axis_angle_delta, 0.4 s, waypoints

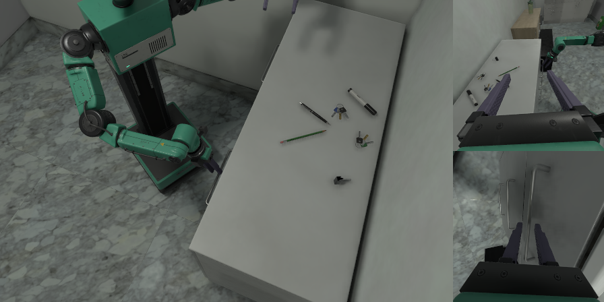R 569 -23 113, 36 25 -90, 78 45 44, 26. L 383 384 510, 60 -67 -43, -75 -66 -2, 80. Camera 968 -284 1208, -36 28 -89, 61 79 0

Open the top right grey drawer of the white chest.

right position: 1.0 0.6 -2.6; rotation: -0.64 -0.77 0.00 0.5
left position: 0.0 0.0 0.0; rotation: 0.61 -0.78 -0.13 0.1
